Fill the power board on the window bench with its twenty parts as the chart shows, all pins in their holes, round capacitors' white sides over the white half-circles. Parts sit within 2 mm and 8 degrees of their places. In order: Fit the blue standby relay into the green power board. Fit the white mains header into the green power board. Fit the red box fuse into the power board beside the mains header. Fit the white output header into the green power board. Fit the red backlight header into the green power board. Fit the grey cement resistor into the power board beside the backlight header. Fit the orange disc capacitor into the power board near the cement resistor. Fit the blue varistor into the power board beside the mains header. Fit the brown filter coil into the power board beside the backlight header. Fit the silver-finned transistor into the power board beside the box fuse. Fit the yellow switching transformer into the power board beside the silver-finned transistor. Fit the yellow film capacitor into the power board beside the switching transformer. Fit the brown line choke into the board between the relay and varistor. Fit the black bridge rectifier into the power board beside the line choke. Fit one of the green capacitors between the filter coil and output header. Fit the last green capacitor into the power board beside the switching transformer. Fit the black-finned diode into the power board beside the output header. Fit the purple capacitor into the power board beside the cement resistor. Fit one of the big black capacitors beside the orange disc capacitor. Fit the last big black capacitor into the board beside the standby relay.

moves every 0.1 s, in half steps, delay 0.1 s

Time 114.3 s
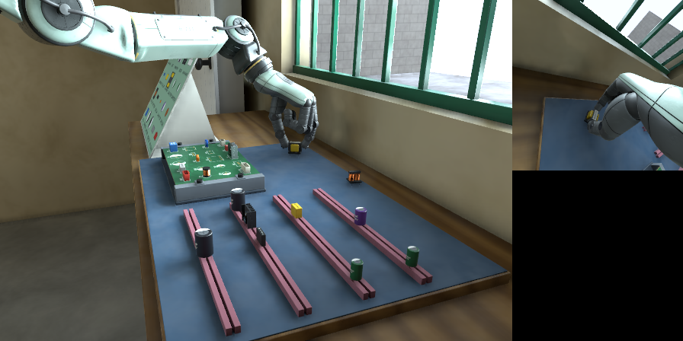C520 R519561459504600499596496472014t520533648i520578649m508554578r486550569e421493409

R498478498500498500500
R496460497500496500500
R491454495500488500500
R485454490500478500500
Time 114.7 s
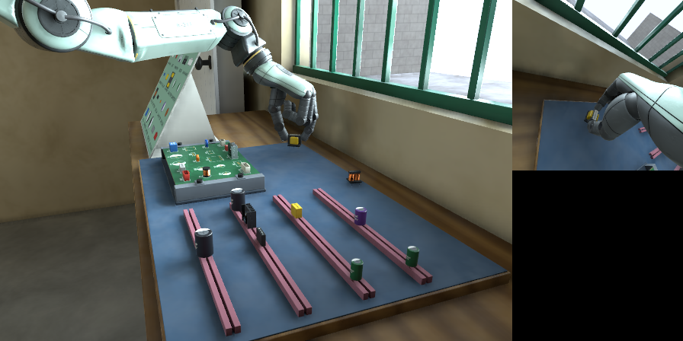C520 R518553458505600499597495477014t520533648i520578649m508554578r486551569e419497407

R482458485500472500500
R478464483500464500500
R471472480500456502500
R465478477500450502500
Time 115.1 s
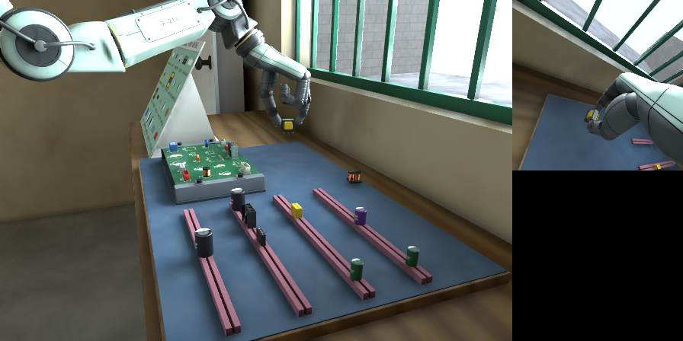C520 R513545455505600500600495504014t520533648i520578649m508554578r486551569e413507398

R462484472502442500500
R458492470502436500500
R456496468500434502500
R458500470500434502500
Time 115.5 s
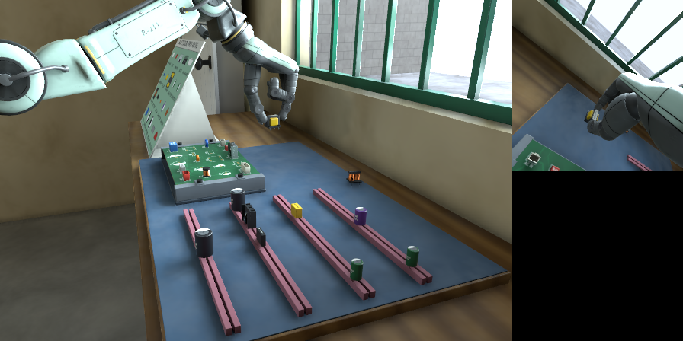C520 R504543449505600502588495548014t520533648i520578649m508554578r486551569e408516386

R458502470502432502500
R454502467502430502500
R454500467502430502500
R454500467499430504500
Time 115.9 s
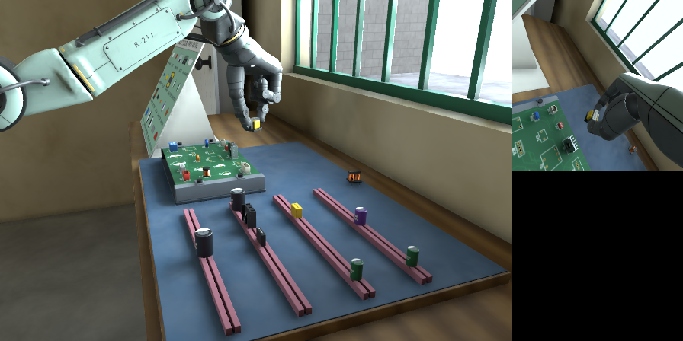C520 R494543442504600504552495585014t520533648i520578649m508554578r486551569e408519378

R456502469499430504500
R456502469499430504500
R454504469499430504500
R456506469502430502500
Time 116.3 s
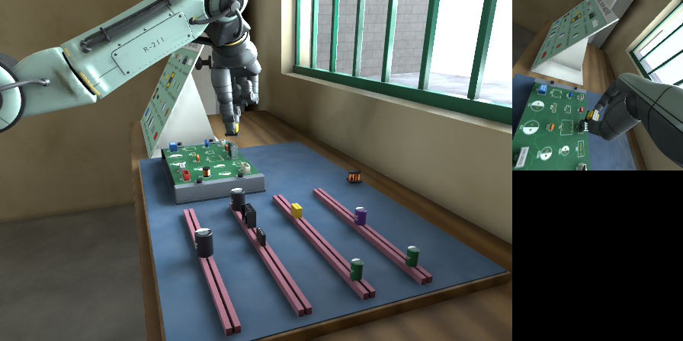C520 R484543435501600504502496600014t520533648i520578649m508554578r486551569e412517375

R465520475502444502500
R476536482499462504500
R487540492497478504500
R496534497
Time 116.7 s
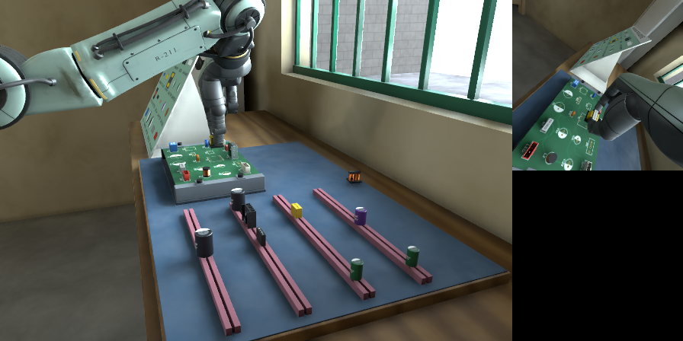C520 R478550431499600505471495595014t520533648i520578649m508554578r486551569e414516374

R498522500
hold
hold
hold
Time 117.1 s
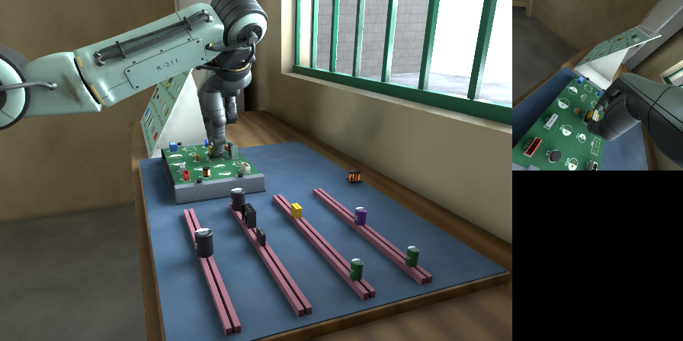C520 R478553431498600504470495595014t520533648i520578649m508554578r486551569e413516374

R500500502
hold
R500504502
R500506500
R500504500
